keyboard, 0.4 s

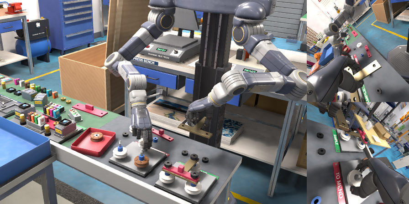R -13 687 1084, -1 100 0, 23 0 -97, 46, tips 16 16 124, 24 77 126, 6 76 125, -10 43 56, -22 42 50. L 189 595 1062, 0 100 0, 84 0 -54, 22, tips 15 -28 124, 24 -65 125, 6 -66 125, -10 -43 56, -22 -42 51. Base. Camera 746, 1 43 90, 100 -3 0

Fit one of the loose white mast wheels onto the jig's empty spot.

R> f8 w1 x15 L> x15
